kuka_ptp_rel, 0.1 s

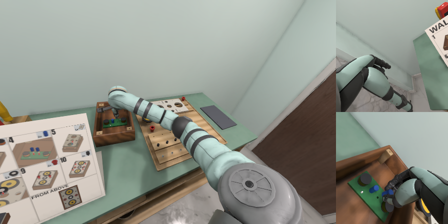R joints 67 41 -36 77 61 -95 79, 690 -235 69, -1 0 -100, 96 -27 -1, 6, tips 13 28 104, 20 47 105, 5 46 106. L joints 57 127 -36 114 113 -58 53, 480 453 317, 13 3 -99, -97 -20 -14, 61, tips 13 11 103, 13 -89 104, 5 -37 63. Torso joints 163. Base. Head -43 29. Camera 184 -61 528, 51 -60 -62, -66 -73 16

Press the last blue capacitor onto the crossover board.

R: PTP_REL {A1 0.01, A2 -0.02, A3 0.00, A4 -0.05, A5 -0.01, A6 0.03, A7 -0.04}
R: GRIP(0.0)
L: PTP_REL {A1 -0.02, A2 -0.05, A3 0.04, A4 -0.02, A5 -0.02, A6 -0.04, A7 0.03}
